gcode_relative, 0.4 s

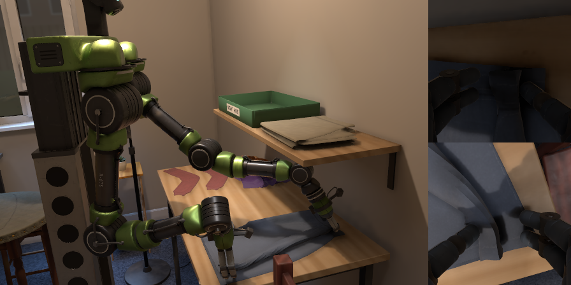R 355 -244 33, 12 4 -99, -17 -98 -6, 40, tips 0 -29 145, 12 28 146, -12 28 146. L 747 -67 37, 46 36 -81, 13 -93 -33, 40, tips 0 29 146, 12 -28 146, -12 -28 147. Base. Camera 233 -1149 670, 11 96 -27, 99 -13 -6

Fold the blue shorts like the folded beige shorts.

T1 G91 G1 X0.7 Y-4.8 Z-1.3 A-1.3 B-0.1 C0.9 S40.5
T2 G91 G1 X0.8 Y-4.8 Z0.6 A-5.6 B0.5 C0.2 S39.8
